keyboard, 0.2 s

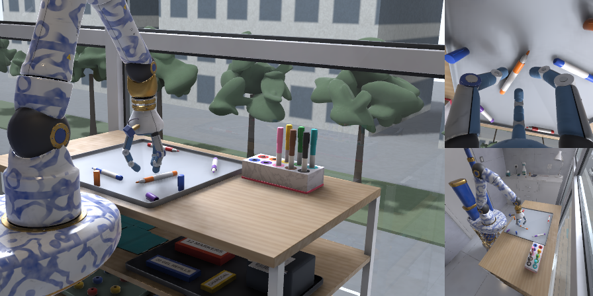R -181 394 1312, 5 100 5, -68 0 74, 42, tips 0 -29 147, 25 14 147, -25 14 147. Base. Camera 1222, 1 25 97, 100 -2 0

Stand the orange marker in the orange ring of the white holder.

> f14 x11 thumb 0 4 0 index -4 -2 0 middle 4 -2 0
